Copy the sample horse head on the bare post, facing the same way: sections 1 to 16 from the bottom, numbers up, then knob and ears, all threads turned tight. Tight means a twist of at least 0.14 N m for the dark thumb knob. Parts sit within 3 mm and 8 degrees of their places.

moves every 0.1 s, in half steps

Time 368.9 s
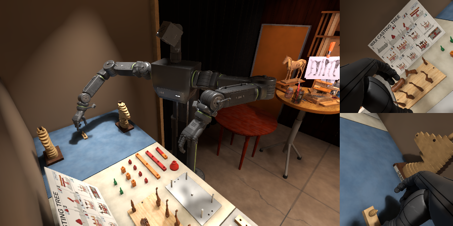C531 R344676505500600500465500406047t512499605i516581606m504536575r491534555l482533550e391595578 L516620387500600500580500560053t512493605i520428605m505428605r492467555l482467550e602579435

Rm501500488
Rt500496499m500501495
Rm500500498
hold
R503504501t500509501i499495501
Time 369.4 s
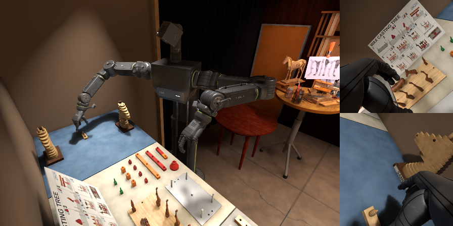C531 R344676505500600500465500406060t513489603i513588604m505537563r491534555l482533550e391595578 L516620387500600500580500560053t512493605i520428605m505428605r492467555l482467550e602579435

R506522498t500515501i499490501
R507538495t500515501i500488501
R506550493t500513500i500491499
R503546497t500513500i500491499
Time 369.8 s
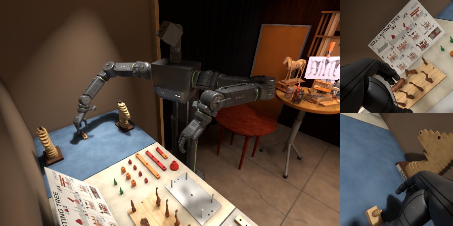C531 R345681505500600500465500406038t513505604i513575606m505537563r491534555l482533550e390598576 L516620387500600500580500560053t512493605i520428605m505428605r492467555l482467550e602579435

R502530499t500514500i500490500
R503514501t500511500i500487500
Rt500498500i500496500
Rt500506499i500492499m500500499r500500499l500500499
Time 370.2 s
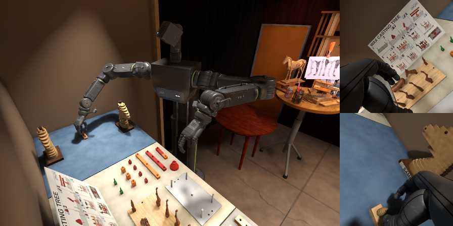C531 R345685504500600500465500406019t513518605i513563605m505537563r491534555l482533550e390600575 L516620387500600500580500560053t512493605i520428605m505428605r492467555l482467550e602579435

Rt500501500i500497500m500499500r501500500l501500500
Rt500503500i500496500r500500501
Rt500504499i500495499r500500501
R501502502t501514497i502486497m500500498r500500498l500500498
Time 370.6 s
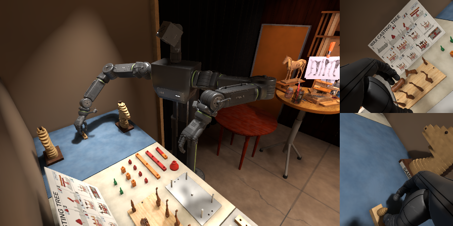C531 R345685504500600500465500406015t513520604i513559605m505536562r492534556l483533550e390600575 L516620387500600500580500560053t512493605i520428605m505428605r492467555l482467550e602579435

R501516502t500502500i500498500m500501500r500500499l499500500
R501534502t500506499i500494499m500501498r500500498l500500499
R503546501t499493502i498507502m500500501r500500501l500500501
R502546499500498500500i499505501m500500501
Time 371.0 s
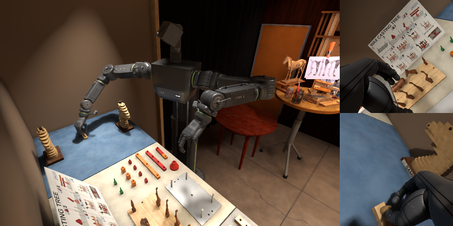C531 R345690504500600500465500406005t513526603i513552604m505537561r492534554l482533549e389602573 L516620388500600500580500560053t512493605i520428605m505428605r492467555l482467550e602579435

R501532502
hold
R501504502
R503500501t500506500i500497500
